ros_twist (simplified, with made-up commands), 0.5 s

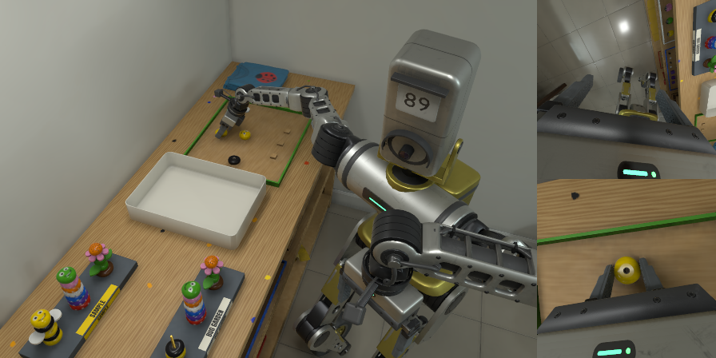R 28 -814 23, 31 -39 -86, -78 -62 0, 44. L 358 186 400, 0 0 -100, 0 -100 0, 110. Base. Camera 720 382 1069, -44 -58 -69, -80 61 1

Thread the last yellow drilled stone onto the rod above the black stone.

right_twist: {linear: {x: 0.017, y: 0.010, z: 0.043}, angular: {x: 0.00, y: 0.00, z: 0.00}}
right_gripper: {position: 0.036}
left_twist: {linear: {x: 0.000, y: 0.000, z: 0.000}, angular: {x: 0.00, y: 0.00, z: 0.00}}
left_gripper: {position: 0.110}
cmd_vel: {linear: {x: 0.000, y: 0.000}, angular: {z: 0.000}}
